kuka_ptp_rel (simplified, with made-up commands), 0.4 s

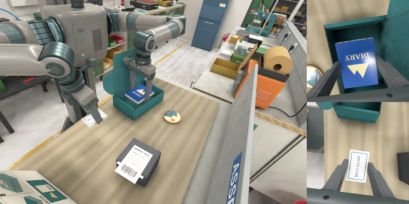R joints 113 63 -105 112 -68 79 -40, 538 -311 131, 1 27 -96, 100 -6 0, 51. L joints 100 13 -92 101 -81 88 -5, 536 -37 97, 0 0 -100, -100 6 0, 91. Torso joints 633. Base. Camera 930 -551 584, -39 66 -64, 80 59 12

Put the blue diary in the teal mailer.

R: PTP_REL {A1 0.02, A2 0.07, A3 0.01, A4 0.08, A5 -0.01, A6 0.00, A7 0.02}
R: GRIP(45.9)
L: PTP_REL {A1 -3.63, A2 -0.02, A3 -2.50, A4 0.98, A5 -4.26, A6 -2.54, A7 1.02}
L: GRIP(85.0)
